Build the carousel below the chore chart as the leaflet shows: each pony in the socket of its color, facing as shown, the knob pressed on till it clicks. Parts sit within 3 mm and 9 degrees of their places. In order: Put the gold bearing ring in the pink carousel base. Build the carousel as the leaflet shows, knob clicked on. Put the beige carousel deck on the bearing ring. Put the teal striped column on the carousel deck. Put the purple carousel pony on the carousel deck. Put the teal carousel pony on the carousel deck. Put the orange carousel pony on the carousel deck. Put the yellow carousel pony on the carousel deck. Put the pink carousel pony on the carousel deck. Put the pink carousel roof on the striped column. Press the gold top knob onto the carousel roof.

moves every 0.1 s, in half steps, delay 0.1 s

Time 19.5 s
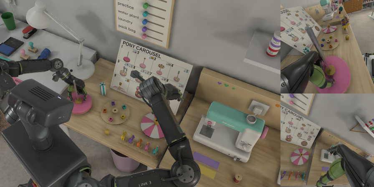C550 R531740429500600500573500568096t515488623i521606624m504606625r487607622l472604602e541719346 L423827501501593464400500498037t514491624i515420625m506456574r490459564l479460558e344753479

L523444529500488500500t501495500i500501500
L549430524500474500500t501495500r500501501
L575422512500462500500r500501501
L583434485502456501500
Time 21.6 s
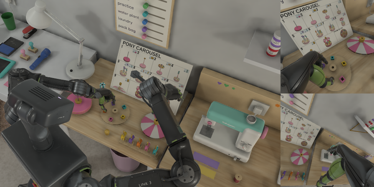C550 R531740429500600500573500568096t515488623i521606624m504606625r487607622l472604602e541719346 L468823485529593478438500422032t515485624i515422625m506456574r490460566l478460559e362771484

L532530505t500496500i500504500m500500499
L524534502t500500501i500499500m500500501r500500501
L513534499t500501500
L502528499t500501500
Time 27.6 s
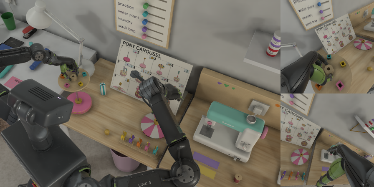C550 R531740429500600500573500568096t515488623i521606624m504606625r487607622l472604602e541719345 L422781500525593474431499427016t515474624i516432625m507455563r490458556l478458551e326728460

hold
L501496498
hold
hold
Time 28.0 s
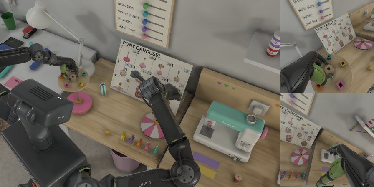C550 R531740429500600500573500568096t515488623i521606624m504606625r487607622l472604602e541719346 L422782500525593474431498427016t516474624i516432625m507455563r490457556l478458551e326727460

L502496499
hold
hold
hold
hold
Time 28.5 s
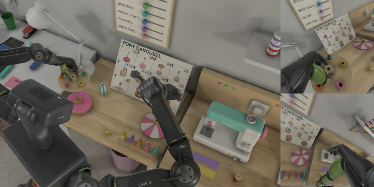C550 R531740429500600500573500568096t515488623i521606624m504606625r487607622l472604602e541719346 L422782500525593474431498427016t516474624i516432625m507455563r490457556l478458551e326728460

L499500498
L499502498
L499502496
L499504496
L499504498
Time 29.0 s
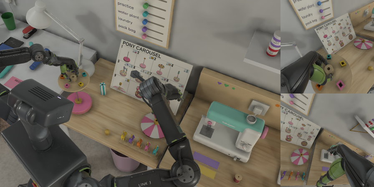C550 R531740429500600500573500568096t515488623i521606624m504606625r487607622l472604602e541719346 L422783500525593474431498427016t516474624i516432625m507455563r490457556l478458551e326727460

L501504498
L501504498
L501504498
hold
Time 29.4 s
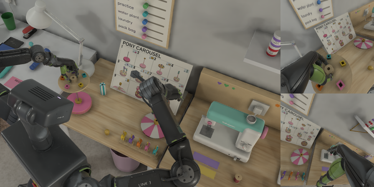C550 R531740429500600500573500568096t515488623i521606624m504606625r487607622l472604602e541719346 L422784500525593474431498427016t516474624i516432625m507455563r490457556l478458551e326728461

hold
hold
L501512496
L501528496
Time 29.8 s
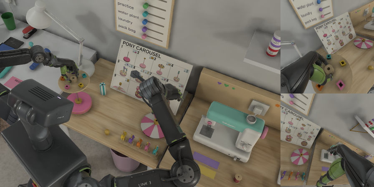C550 R531740429500600500573500568096t515488623i521606624m504606625r487607622l472604602e541719346 L422785500525593474431498427016t516474624i516432625m507455563r490457556l478458551e326728461

L501548498
L499560498
L499566498
L501566498
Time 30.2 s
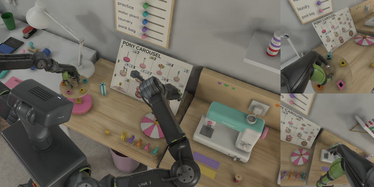C550 R531740429500600500573500568096t515488623i521606624m504606625r487607622l472604602e541719346 L422799500525593474431498427016t516474624i516432625m507455563r490457556l478458551e328729464

L501566498
L501566496
L499564498
L499562498
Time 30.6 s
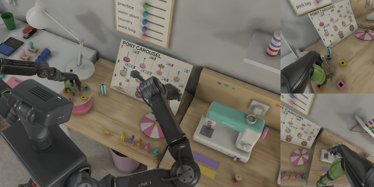C550 R531740429500600500573500568096t515488623i521606624m504606625r487607622l472604602e541719346 L422812500525593474431498428016t516474624i516432625m507455563r490457556l478458551e331732467

L499550498
L499538498
L501522498
L501512496
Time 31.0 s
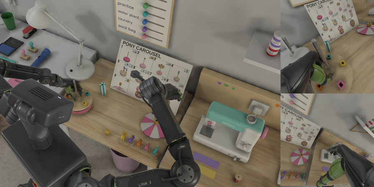C550 R531740429500600500573500568096t515488623i521606624m504606625r487607622l472604602e541719346 L422823500525593474431498427016t516474624i516432625m507455563r490457556l478458551e333737471

Lt500490498
hold
hold
L500498500t500495499i500505499
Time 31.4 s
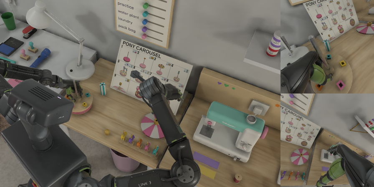C550 R531740429500600500573500568096t515488623i521606624m504606625r487607622l472604602e541719345 L422824500525593474431498427016t516474624i516432625m507455563r490457556l478458551e334738472

Lt501500500i500501500
Lt500502500i500498500
Lt500504500i500496500
Lt500507500i500492500m500501503r500501502l500501501
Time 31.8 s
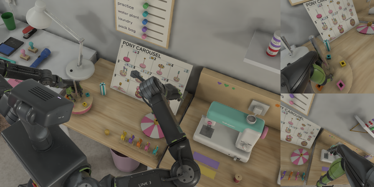C550 R531740429500600500573500568096t515488623i521606624m504606625r487607622l472604602e541719346 L422824500525593474431498427019t516477625i516430625m507455563r490457556l478458551e334738472

Lm500501506r501503503l501502505
Lt499504500i499493500m500500507r500501505l500501503
Li499495500m500500506r500501503l501501506
L496492501m500500506r500499505
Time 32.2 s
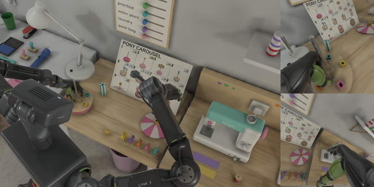C550 R531740429500600500573500568096t515488623i521606624m504606625r487607622l472604602e541719346 L422824500525593474431498427028t515482625i515423625m507456570r490459560l478460555e334738472

L488478507r500501505l501501504
L483468518502500499500i500501500r500501505
L482462526502502499500i500503500
L496466545502506499500
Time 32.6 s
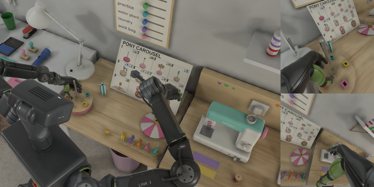C550 R531740429500600500573500568096t515488623i521606624m504606625r487607622l472604602e541719346 L419820503525593475431499427029t515483625i515421625m507456574r490460565l479461559e333735470

L521474568501514498500
L549478578500520500500
L578478571500522500500
L594478551500520500500
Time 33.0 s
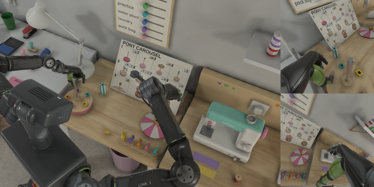C550 R531740429500600500573500568096t515488623i521606624m504606625r487607622l472604602e541719346 L426814518523593472423500436028t515483625i515423625m507456574r490460566l479461559e337741474

L598480521502520501500
L583482500502516501500e559528533
L558486493502510501500e544514522
L533490493502506499500
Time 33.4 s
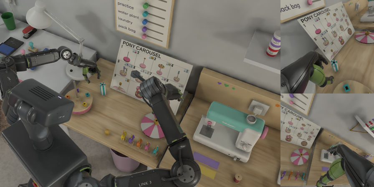C550 R531740429500600500573500568096t515488623i521606624m504606625r487607622l472604602e541719345 L445811523519593469415499447028t515483625i515423625m507456574r490460566l479461559e352753484

hold
L501498498
hold
hold
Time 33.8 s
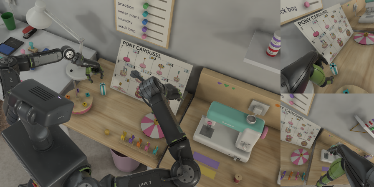C550 R531740429500600500573500568096t515488623i521606624m504606625r487607622l472604602e541719346 L447810522519593470414500448028t515483625i515423625m507456574r490460566l479461559e354754485

L512504495
L522512494
L529520491
L532526490
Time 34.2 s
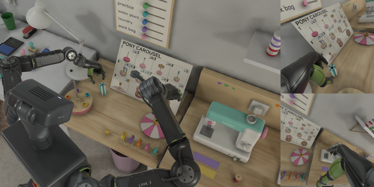C550 R531740429500600500573500568096t515488623i521606624m504606625r487607622l472604602e541719345 L451812522519593470414500448028t515483625i515423625m507456574r490460566l479461559e356755486

L523530492498498499500
L509534496
L502530499500500500500
L501522498
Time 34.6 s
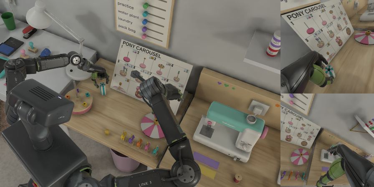C550 R531740429500600500573500568096t515488623i521606624m504606625r487607622l472604602e541719345 L455820521519593469415500448028t515483625i515423625m507456574r490460566l479461559e361759487

L501510496
hold
L499498498
hold
hold
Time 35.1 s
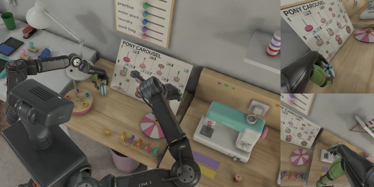C550 R531740429500600500573500568096t515488623i521606624m504606625r487607622l472604602e541719345 L455822521519593469415500448028t515483625i515423625m507456574r490460566l479461559e361760487

hold
Lt500495500i500505500
hold
Lt500495500i500505500
Lt500495500i500505500
Lt500496500i500505500
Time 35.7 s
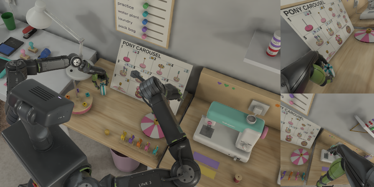C550 R531740429500600500573500568096t515488623i521606624m504606625r487607622l472604602e541719345 L455822521519593469415500448021t515478625i515428625m507456574r490460566l479461559e361760487

Lt500496500i500505500
Lt500495500i500505500
Lt500497499i501503499
Lt500493498i501507498m500500498r500499498l500500499
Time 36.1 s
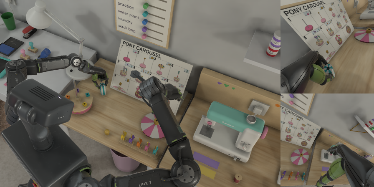C550 R531740429500600500573500568096t515488623i521606624m504606625r487607622l472604602e541719345 L455822521519593469415500448016t515475625i515432626m507456574r490460566l479461559e361760487

Lt500492498i501508498m500500497r500500497l501500497
Lt501491498i501508498
Lm500500497r500500497
Lm500500497r500500497l500500498
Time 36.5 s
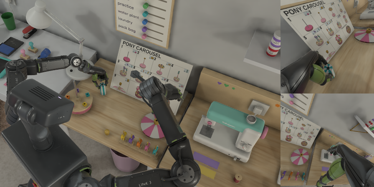C550 R531740429500600500573500568096t515488623i521606624m504606625r487607622l472604602e541719345 L455822521519593469415500448015t515474624i515433625m507456571r490460563l479461557e361760487

Lm500500497l500500498
L499486498m500500497r500500497l500500498
L499466498502500501500m500500497l500499498
L489442489502508501500
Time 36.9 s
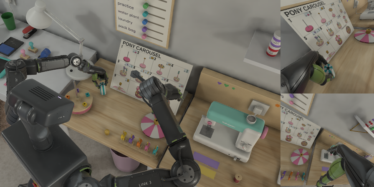C550 R531740429500600500573500568096t515488623i521606624m504606625r487607622l472604602e541719345 L455821521519593469415500448015t516474624i515433625m507456567r490460560l479461554e361760487

L469420477502518501500m500500497r500499497l500499498
L453404468500526500500
L445392460500530500500
L441386457500534500500t500492498m500499498r499499499l500499499
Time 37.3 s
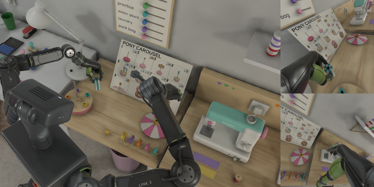C550 R531740429500600500573500568096t515488623i521606624m504606625r487607622l472604602e541719345 L447803516514594468408500461015t516474624i515433625m507456564r490459557l478459552e354753485

L439386456498536499500
L441388459498534499500
L443392459498532501500r500498499
L452410464498528501500
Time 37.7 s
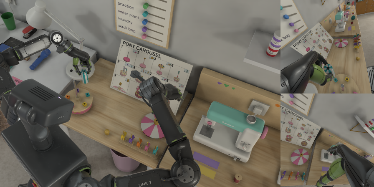C550 R531740429500600500573500568096t515488623i521606624m504606625r487607622l472604602e541719345 L433779507506594466401500484015t515474624i515433625m507455563r490458557l478458551e346745481

L466436474500520500500
L481462485500512500500
L494482492498506501500
hold
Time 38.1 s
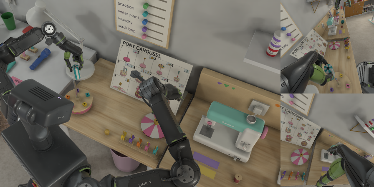C550 R531740429500600500573500568096t515488623i521606624m504606625r487607622l472604602e541719345 L427767502501594465400500497015t515474624i515433625m507455562r490457556l478458551e343743480

L501498498
hold
L493498494
L483500487
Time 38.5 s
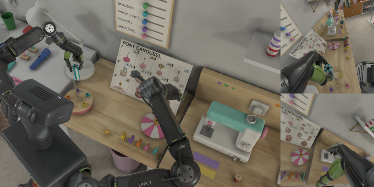C550 R531740429500600500573500568096t515488623i521606624m504606625r487607622l472604602e541719346 L427767502501593464400500498015t515474624i515433625m507455562r490457556l478458551e344743480

L480506484
L483512487
L488512492
L495506495498500499500
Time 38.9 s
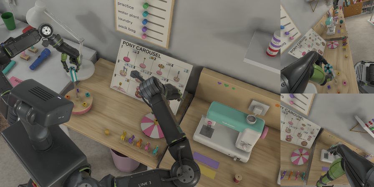C550 R531740429500600500573500568096t515488623i521606624m504606625r487607622l472604602e541719345 L423770500501593464400500498015t515474624i515433625m507455562r490457556l478458551e340741477

hold
L501496498
hold
hold
